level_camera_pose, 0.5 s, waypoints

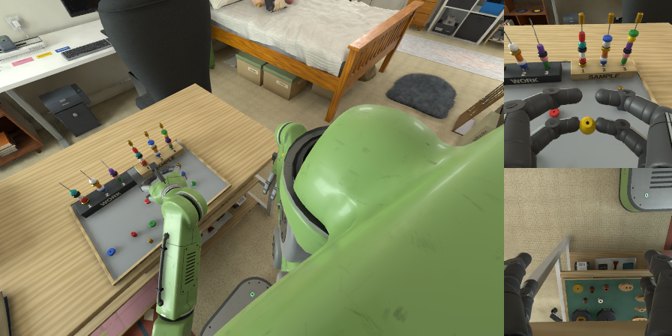R 115 677 428, 0 100 0, -68 0 -73, 126, tips 18 -74 147, 18 74 147, -18 74 147, -18 -74 147. L -287 536 353, -56 50 65, 76 0 65, 13, tips 18 15 131, 18 -14 131, -18 -16 131, -18 16 131. Base. Camera 671, 0 81 59, 100 0 0
R529669357500600500432500427126t500500500i500500500m500500500r500500500 L428634338444550565576500565013t500500500i500500500m500500500r500500500 B500500500

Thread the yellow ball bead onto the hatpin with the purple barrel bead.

L402623342439551561571501571013m500505498r500496499
